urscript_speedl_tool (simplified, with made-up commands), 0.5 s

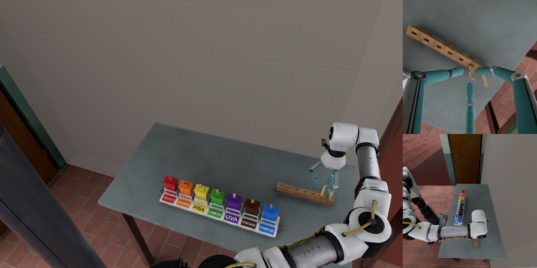R 420 1009 690, 0 100 0, 93 0 -37, 30, tips 0 -21 200, 19 11 199, -18 10 200. Base. Camera 1131, -6 70 71, 100 8 0

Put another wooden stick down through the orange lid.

speedl(in_tool([0.000, 0.000, 0.000, 0.00, 0.00, 0.00]), a=5)
rq_move(236)
set_thumb([0.000, 0.000, 0.000])
set_index([-0.022, -0.013, -0.002])
set_middle([0.025, -0.012, -0.002])
set_base([0.000, 0.000, 0.000])
